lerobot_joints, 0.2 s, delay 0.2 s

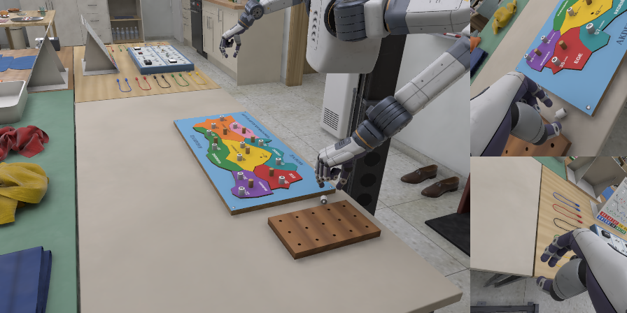R joints 69 108 -84 122 -106 40 -157, 399 -479 169, 0 0 -100, 100 0 0, 23, tips 15 28 124, 24 66 125, 6 66 125, -10 40 66, -21 40 59. L joints 76 141 -126 127 113 -17 -59, 149 476 52, 0 0 -100, -98 18 0, 15, tips 15 -25 125, 16 -68 125, 6 -43 74, -10 -40 66, -21 -39 59. Torso joints 700. Base. Camera 406 1294 549, -2 -89 -46, -100 1 1
{"right_j1.pos": 68.6, "right_j2.pos": 107.8, "right_j3.pos": -83.6, "right_j4.pos": 122.1, "right_j5.pos": -106.2, "right_j6.pos": 39.6, "right_j7.pos": -157.0, "right_grip.pos": 24, "right_thumb_x.pos": 15.1, "right_thumb_y.pos": 28.0, "right_thumb_z.pos": 123.9, "right_index_x.pos": 24.3, "right_index_y.pos": 65.8, "right_index_z.pos": 124.8, "right_middle_x.pos": 6.4, "right_middle_y.pos": 65.7, "right_middle_z.pos": 124.9, "right_ring_x.pos": -10.2, "right_ring_y.pos": 40.1, "right_ring_z.pos": 66.1, "right_little_x.pos": -21.3, "right_little_y.pos": 39.6, "right_little_z.pos": 59.0, "left_j1.pos": 75.5, "left_j2.pos": 140.7, "left_j3.pos": -126.0, "left_j4.pos": 127.0, "left_j5.pos": 113.2, "left_j6.pos": -16.5, "left_j7.pos": -58.8, "left_grip.pos": 16, "left_thumb_x.pos": 15.0, "left_thumb_y.pos": -25.1, "left_thumb_z.pos": 124.5, "left_index_x.pos": 15.5, "left_index_y.pos": -67.5, "left_index_z.pos": 125.0, "left_middle_x.pos": 6.2, "left_middle_y.pos": -43.3, "left_middle_z.pos": 74.3, "left_ring_x.pos": -9.8, "left_ring_y.pos": -40.2, "left_ring_z.pos": 66.1, "left_little_x.pos": -21.4, "left_little_y.pos": -39.5, "left_little_z.pos": 59.5, "t1.pos": 699.6, "forward.pos": 0.0, "left.pos": 0.0, "turn_left.pos": 0.0}

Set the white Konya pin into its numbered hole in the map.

{"right_j1.pos": 68.6, "right_j2.pos": 107.9, "right_j3.pos": -83.6, "right_j4.pos": 122.2, "right_j5.pos": -106.1, "right_j6.pos": 39.5, "right_j7.pos": -157.1, "right_grip.pos": 24, "right_thumb_x.pos": 15.2, "right_thumb_y.pos": 27.5, "right_thumb_z.pos": 124.0, "right_index_x.pos": 24.4, "right_index_y.pos": 65.9, "right_index_z.pos": 124.8, "right_middle_x.pos": 6.3, "right_middle_y.pos": 66.5, "right_middle_z.pos": 124.9, "right_ring_x.pos": -10.3, "right_ring_y.pos": 40.0, "right_ring_z.pos": 66.1, "right_little_x.pos": -21.0, "right_little_y.pos": 39.6, "right_little_z.pos": 59.1, "left_j1.pos": 76.9, "left_j2.pos": 134.7, "left_j3.pos": -130.6, "left_j4.pos": 124.0, "left_j5.pos": 111.4, "left_j6.pos": -11.9, "left_j7.pos": -56.4, "left_grip.pos": 15, "left_thumb_x.pos": 14.9, "left_thumb_y.pos": -28.1, "left_thumb_z.pos": 124.5, "left_index_x.pos": 15.4, "left_index_y.pos": -66.2, "left_index_z.pos": 125.5, "left_middle_x.pos": 6.1, "left_middle_y.pos": -43.7, "left_middle_z.pos": 74.3, "left_ring_x.pos": -10.7, "left_ring_y.pos": -40.2, "left_ring_z.pos": 66.1, "left_little_x.pos": -21.0, "left_little_y.pos": -39.7, "left_little_z.pos": 59.7, "t1.pos": 699.6, "forward.pos": -0.1, "left.pos": 0.1, "turn_left.pos": 0.0}
